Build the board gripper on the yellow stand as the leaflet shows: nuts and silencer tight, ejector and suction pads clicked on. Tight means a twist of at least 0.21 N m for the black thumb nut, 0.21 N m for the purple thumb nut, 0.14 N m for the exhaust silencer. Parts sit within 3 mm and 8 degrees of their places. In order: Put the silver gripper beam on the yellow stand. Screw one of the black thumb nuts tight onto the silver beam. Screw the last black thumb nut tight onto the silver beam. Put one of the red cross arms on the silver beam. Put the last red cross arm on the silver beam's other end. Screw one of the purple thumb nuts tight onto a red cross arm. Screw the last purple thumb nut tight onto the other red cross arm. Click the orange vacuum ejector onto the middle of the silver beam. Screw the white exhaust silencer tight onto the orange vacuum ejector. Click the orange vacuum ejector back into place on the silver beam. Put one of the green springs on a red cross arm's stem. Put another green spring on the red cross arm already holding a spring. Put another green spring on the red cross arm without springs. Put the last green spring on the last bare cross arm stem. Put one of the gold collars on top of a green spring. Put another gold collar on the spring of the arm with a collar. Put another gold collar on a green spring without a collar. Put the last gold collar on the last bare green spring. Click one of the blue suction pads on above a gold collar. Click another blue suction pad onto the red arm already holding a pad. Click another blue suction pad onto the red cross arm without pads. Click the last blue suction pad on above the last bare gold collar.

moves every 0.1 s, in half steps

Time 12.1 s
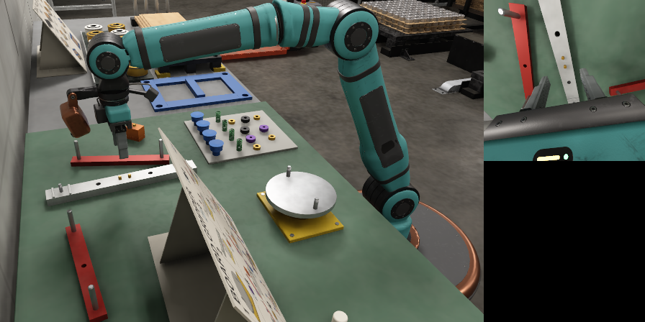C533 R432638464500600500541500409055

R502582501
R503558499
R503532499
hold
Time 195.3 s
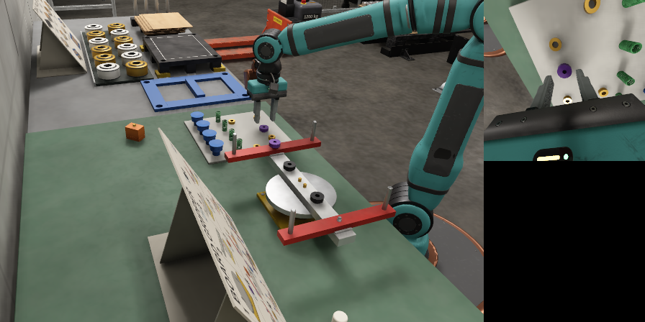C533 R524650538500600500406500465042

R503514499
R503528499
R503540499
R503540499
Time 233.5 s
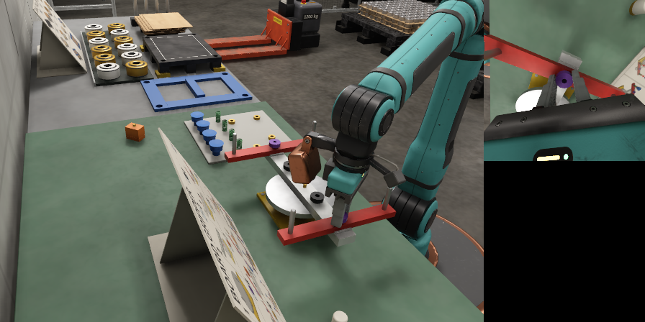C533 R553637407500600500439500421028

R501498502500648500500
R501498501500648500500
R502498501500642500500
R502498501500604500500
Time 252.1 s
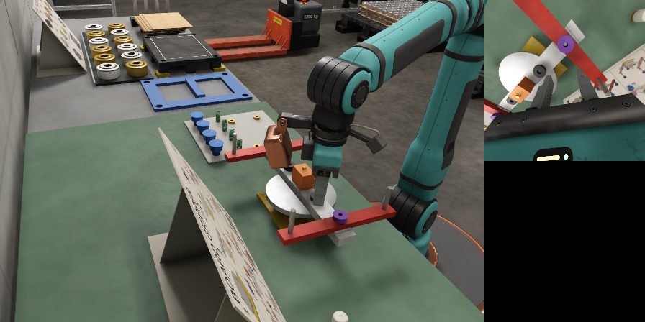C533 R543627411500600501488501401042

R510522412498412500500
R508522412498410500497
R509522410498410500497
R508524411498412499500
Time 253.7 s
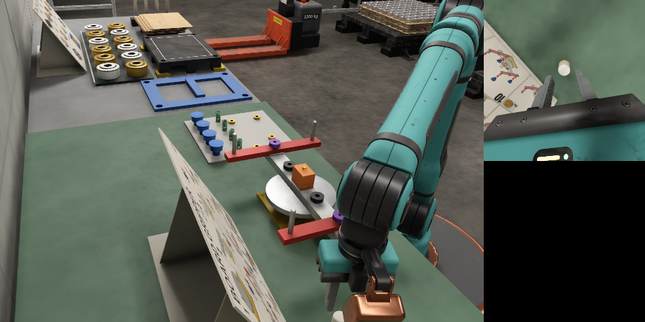C533 R547645361500600501600500503039

hold
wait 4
R500496504
hold
hold
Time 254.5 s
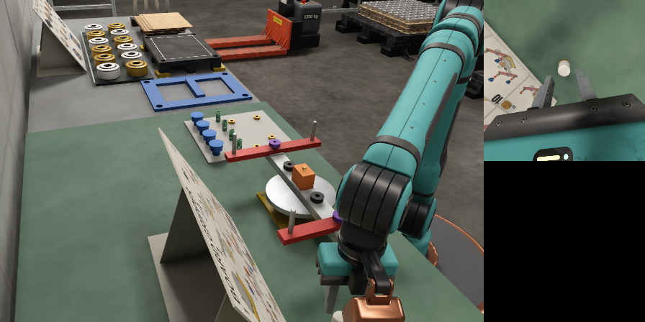C533 R547646361500600500600500503039

hold
R500504504
R500510504
R500524504
R500536504
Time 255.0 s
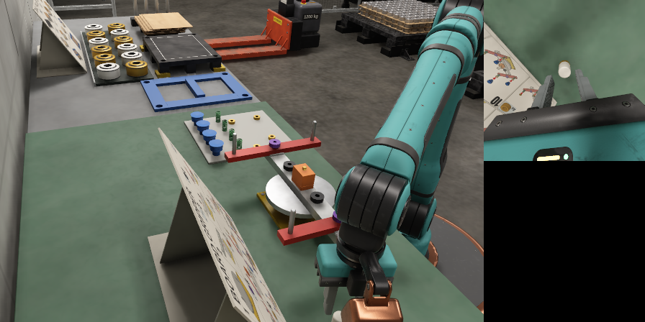C533 R547647362500600500600500503039

R500546502
R502548502
R502540502
R502528502
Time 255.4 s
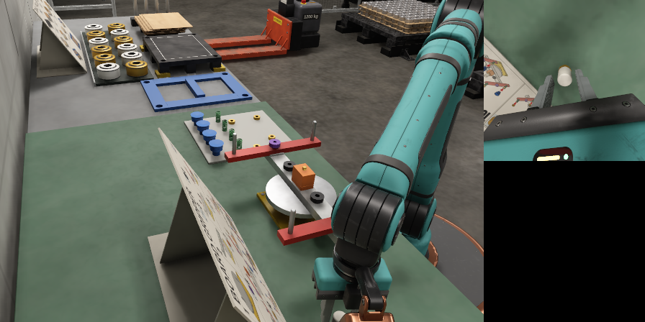C533 R547655362500600501600500503039

hold
hold
hold
R500498502498500500478
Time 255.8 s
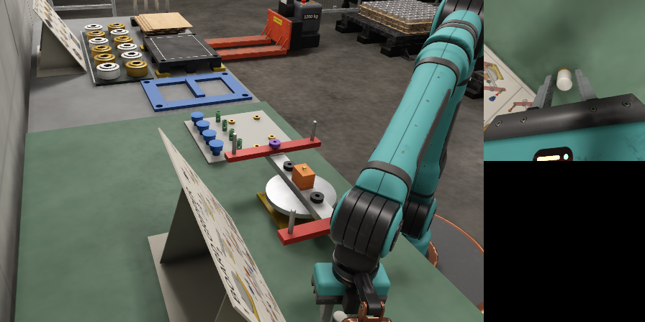C533 R547657362500600501600500503039

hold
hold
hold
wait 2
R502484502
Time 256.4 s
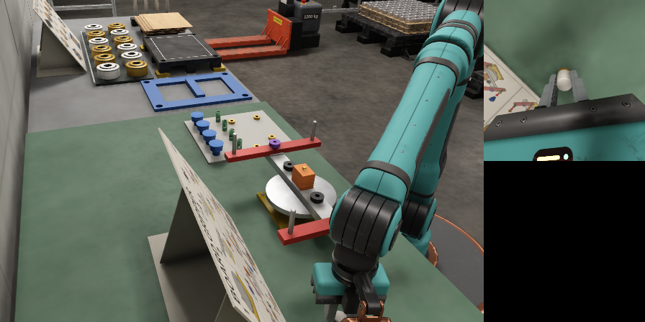C533 R547657362500600500600500503023

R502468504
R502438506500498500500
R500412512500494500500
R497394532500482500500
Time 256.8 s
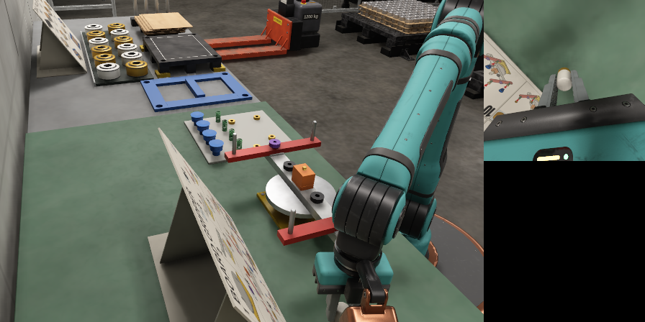C533 R547650362500600500600500504025

R496386554500468500500
R495400584500450500500
R492418608500436500500
R489440624502426500500
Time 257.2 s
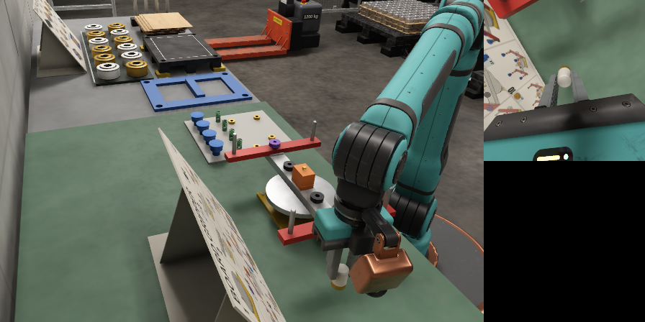C533 R546634373500600499596500527023

R489454634502422501500
R490464638502418501500
R490468642502418501500
R490468641502416501500
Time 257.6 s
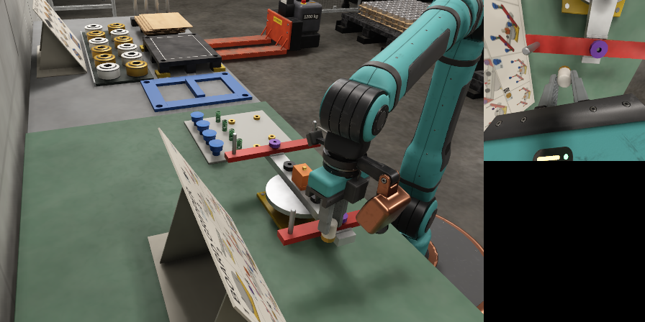C533 R544628392500600499579500561023

R489468640500416500500
R490468641501416499500
R489468640503416500500
R488470641503416501500
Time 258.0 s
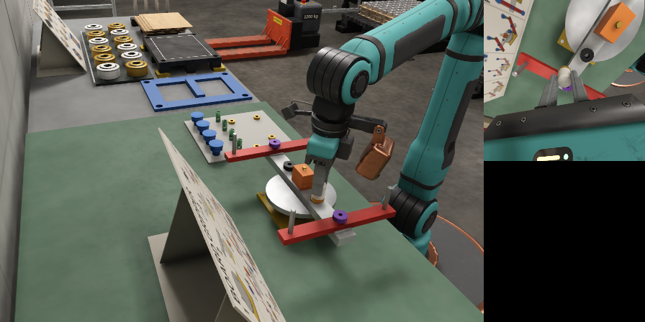C533 R542623417500600499537501593023

R488472638503418501500
R491484629502424501500
R492498612502434502500
R495514578502454502500
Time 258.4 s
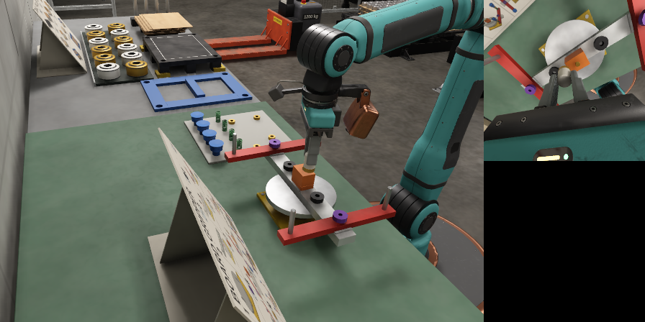C533 R540619437500600499495501600023

R498524544
R500522518502490500500
hold
hold
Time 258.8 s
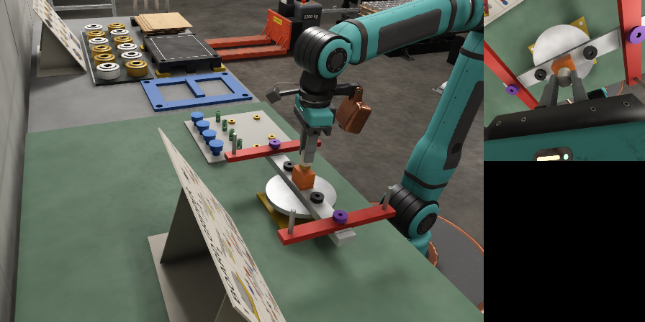C533 R540623443500600500484500599023

hold
hold
hold
R502504500
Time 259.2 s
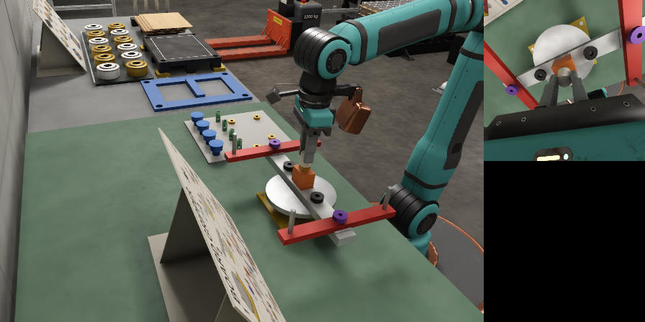C533 R540623443500600500484500599023

R502510500
R502516500
R502520502
hold
R502520502
hold
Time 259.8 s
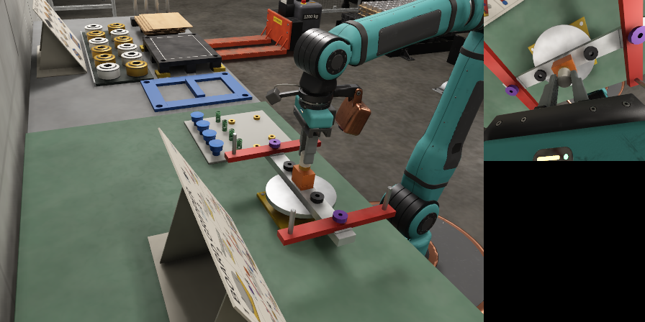C533 R540624442499600500484500599024

hold
hold
R502512502
R502506502
R502502502
R502498502
R502496502
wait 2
R500502502
R500506502
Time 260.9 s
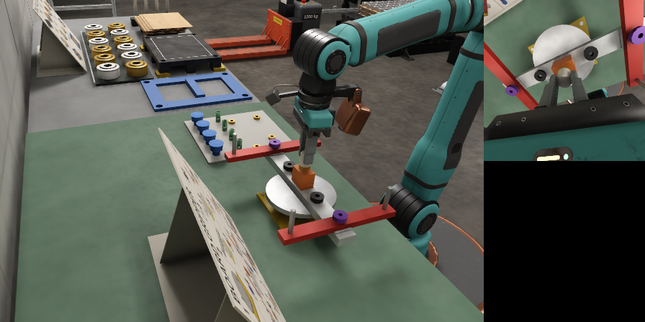C533 R540624443500600500484500599023

R500512502
R500516502
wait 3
R500512502
R500506502
R500502502
R500498502
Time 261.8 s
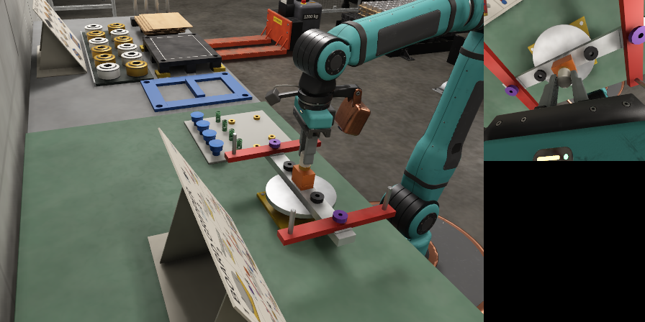C533 R540624442500600500484500599023

R500496502
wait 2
R500502502
R500506502
R500510502
R498514502
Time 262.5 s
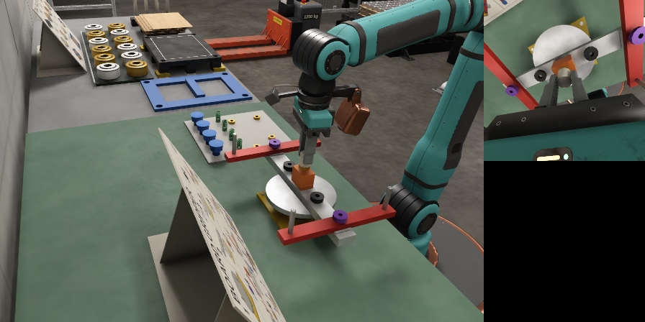C533 R540624442500600500484500599023

R498516502
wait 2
R500510502
R500506502
R500500502
R500496502
hold
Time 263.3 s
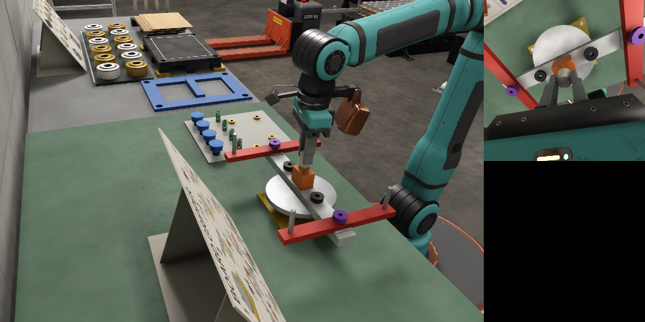C533 R539624442500600500484500599023

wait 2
R499500504
R497506504
R497510504
R497514504
R497516504
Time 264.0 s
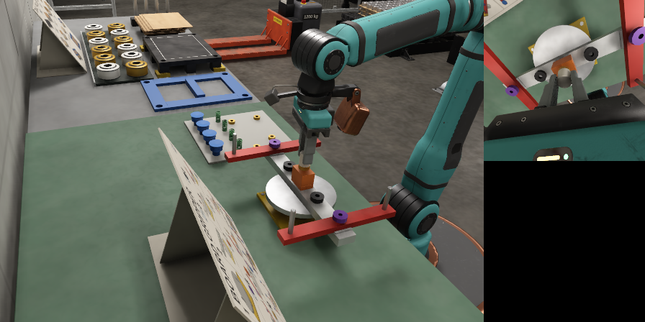C533 R539624442500600499484501599023

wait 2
R500510502
R500506502
R500500502
R500496502
hold
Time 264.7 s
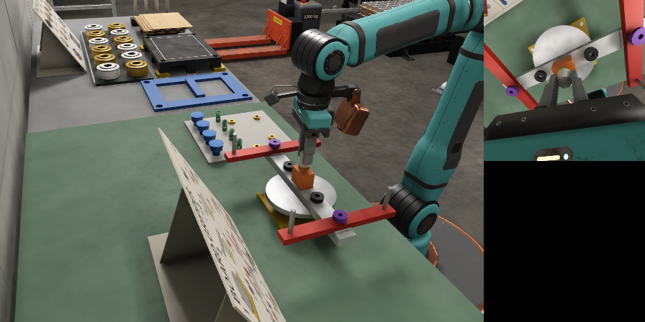C533 R539624442501600500484500599023

hold
R500496502
hold
hold
R498500502
R498504502
R498510502
R498514502
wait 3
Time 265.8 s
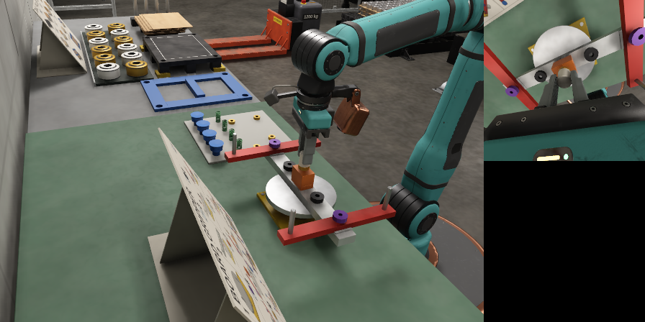C533 R539624442500600500484500599023

R498510502
R500506502
R500500502
R500496502
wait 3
